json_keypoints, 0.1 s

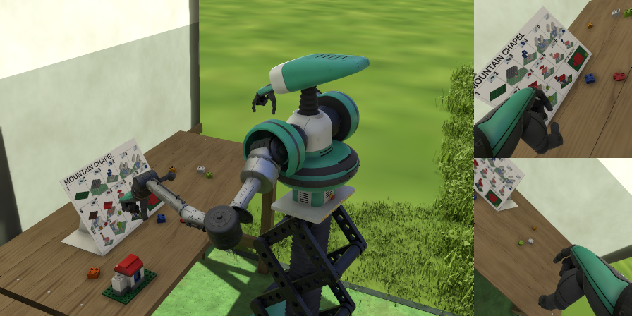R 441 -349 1093, 0 0 -100, 92 39 0, 49, tips 15 3 124, 15 91 125, 7 44 74, -10 40 66, -22 39 59. L 421 424 913, -2 -2 -100, -97 24 1, 13, tips 17 -27 106, 18 -67 107, 7 -43 74, -10 -40 66, -21 -39 59. Base. Camera -656 1312 1798, 54 -72 -43, -79 -61 3
{"right": {"points": [440.3, -349.0, 1212.6, 408.9, -362.3, 1092.5, 472.1, -335.3, 1092.7], "thumb": [14.9, 3.5, 124.3], "index": [14.8, 90.9, 124.9], "middle": [6.6, 43.6, 74.1], "ring": [-9.8, 40.4, 66.1], "little": [-21.6, 38.7, 59.4]}, "left": {"points": [423.1, 426.4, 1032.5, 405.1, 427.7, 912.7, 437.3, 419.5, 912.4], "thumb": [17.0, -26.9, 106.1], "index": [17.8, -66.8, 107.4], "middle": [6.5, -43.3, 73.8], "ring": [-9.6, -40.1, 66.4], "little": [-21.2, -39.1, 59.3]}, "base": [0.0, 0.0, 0.000]}

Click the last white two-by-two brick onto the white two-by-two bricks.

{"right": {"points": [440.3, -349.2, 1212.7, 408.8, -362.4, 1092.6, 472.1, -335.4, 1092.8], "thumb": [14.6, 3.7, 124.8], "index": [14.8, 90.7, 124.9], "middle": [6.6, 43.6, 74.2], "ring": [-9.8, 40.5, 66.2], "little": [-21.4, 38.4, 59.3]}, "left": {"points": [433.2, 357.4, 1026.8, 417.0, 361.2, 906.8, 448.3, 350.2, 906.8], "thumb": [17.4, -27.3, 106.1], "middle": [6.5, -43.5, 73.5], "ring": [-9.6, -40.1, 65.9], "little": [-21.0, -39.1, 59.3]}}
